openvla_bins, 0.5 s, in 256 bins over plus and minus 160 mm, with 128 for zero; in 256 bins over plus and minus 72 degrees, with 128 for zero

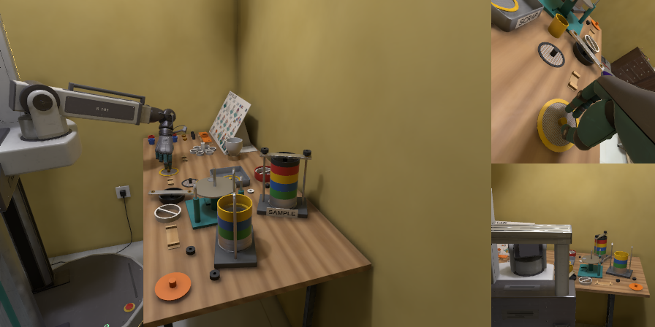R -362 8 1366, -9 91 41, 15 42 -90, 19, tips 15 31 122, 24 65 123, 6 65 123, -9 31 78, -18 32 70. Base. Camera 1376, 0 -91 -40

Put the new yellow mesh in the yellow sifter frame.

127 143 134 129 128 128 17 128 132 128 128 124 127 128 123 128 128 128 128 128 128 128 128 128 128
